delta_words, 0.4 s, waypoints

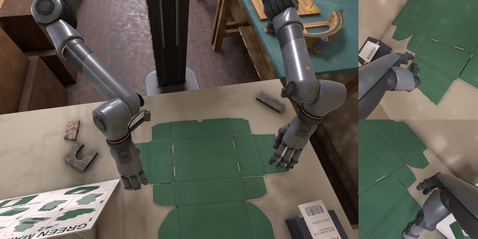R -130 655 170, -4 99 12, 28 13 -95, 93, tips 17 -8 123, 29 101 125, 6 102 124, -18 102 121. L 356 663 267, 6 97 24, 31 -25 92, 39, tips 35 -81 93, 32 -133 107, 6 -140 111, -21 -136 103. Base. Camera 1520, 1 89 46, 100 -1 0

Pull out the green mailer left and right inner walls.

R right 7 down 2 near 10 tipaway 1 cw 4t500500500i500500499m500500500r500500500 L left 2 down 1 near 20 tipaway 1 ccw 2 tipright 1 open 6t500500501i501494494m500494496r500497498 B500500500
